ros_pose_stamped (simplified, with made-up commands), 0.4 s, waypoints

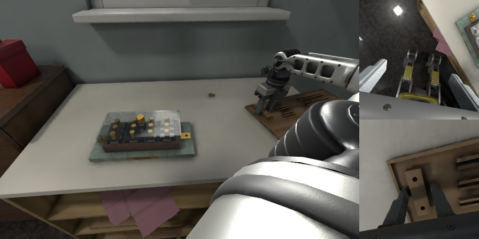R 203 -663 25, 0 0 -100, -46 -89 0, 40. L 360 98 379, 0 0 -100, 0 -100 0, 110. Base. Head -46 42. Camera 98 -60 428, 52 -53 -67, -72 -70 0
right_pose: {position: {x: 0.2027, y: -0.6635, z: 0.0252}, orientation: {x: 0.971, y: -0.239, z: 0.001, w: 0.002}}
right_gripper: {position: 0.0397}
left_pose: {position: {x: 0.3602, y: 0.0979, z: 0.3788}, orientation: {x: 1.000, y: 0.000, z: 0.000, w: 0.000}}
left_gripper: {position: 0.1100}
base: {forward: 0.0000, left: 0.0000, turn_left: 0.000}
head: {pan: -0.802, tilt: 0.732}

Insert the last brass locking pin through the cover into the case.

right_pose: {position: {x: 0.2027, y: -0.6632, z: 0.0259}, orientation: {x: 0.971, y: -0.238, z: 0.001, w: 0.002}}
right_gripper: {position: 0.0000}
left_pose: {position: {x: 0.3602, y: 0.0981, z: 0.3788}, orientation: {x: 1.000, y: 0.000, z: 0.000, w: 0.000}}
head: {pan: -0.800, tilt: 0.732}
